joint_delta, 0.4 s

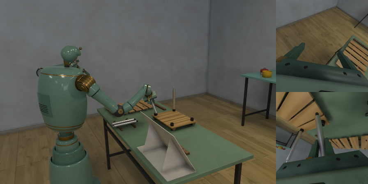R joints 39 24 12 87 70 -104 -26, 621 -406 180, 61 20 -76, -64 69 -33, 21. L joints 78 82 -57 126 -154 85 34, 533 407 364, 77 17 -61, 20 -98 -1, 110. Torso joints 285. Base. Camera -896 -1576 828, 72 63 -28, 65 -76 -4

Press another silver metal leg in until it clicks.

R549474525437473554599490 L500500500500501499500500 B500500500
